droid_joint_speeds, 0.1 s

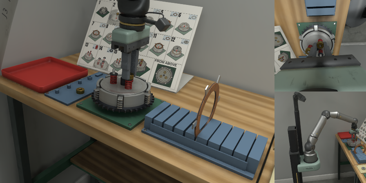R joints -30 30 -20 86 11 66 94, 580 151 107, 0 0 -100, -100 -6 0, 23. Torso joints 441. Camera 23 -224 372, 77 48 -43, 55 -83 7

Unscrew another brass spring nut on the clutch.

[0.32, -0.04, 0.45, 0.00, -0.25, -0.02, -1.95, 1.00, 0.000]
